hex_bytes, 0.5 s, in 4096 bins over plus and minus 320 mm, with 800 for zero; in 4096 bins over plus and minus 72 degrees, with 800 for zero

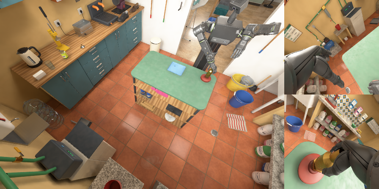R 815 1043 960, 0 100 0, 74 0 -67, 55, tips 13 5 104, 18 73 105, 3 73 105, -10 73 102, -23 75 92. L 800 695 846, 0 100 0, 52 0 86, 81, tips 13 10 103, 18 -89 104, 3 -90 105, -11 -90 102, -24 -88 86. Base. Camera 2045, 0 85 52, 100 0 0

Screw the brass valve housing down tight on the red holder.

8017F28058058022E951480080080080080080080080080080080080080080080080A7FC801800800800000800800800800800800800800800800800800800800800800800800
